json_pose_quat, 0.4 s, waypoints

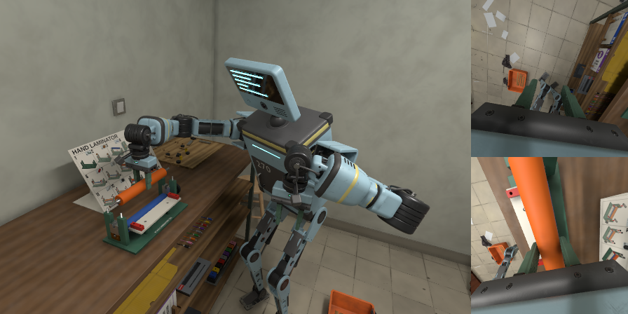R 635 -177 178, -1 0 -100, 49 -87 0, 39. L 380 338 220, 0 0 -100, 51 -86 0, 48. Base. Camera 927 744 719, -57 -71 -41, -79 61 5
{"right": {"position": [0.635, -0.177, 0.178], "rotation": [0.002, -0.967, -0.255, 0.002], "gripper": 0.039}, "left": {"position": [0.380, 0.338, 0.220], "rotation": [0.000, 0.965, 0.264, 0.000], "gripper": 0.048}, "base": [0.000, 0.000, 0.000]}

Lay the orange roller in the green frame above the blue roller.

{"right": {"position": [0.636, -0.182, 0.152], "rotation": [0.006, -0.967, -0.255, -0.001], "gripper": 0.029}, "left": {"position": [0.380, 0.338, 0.221]}}
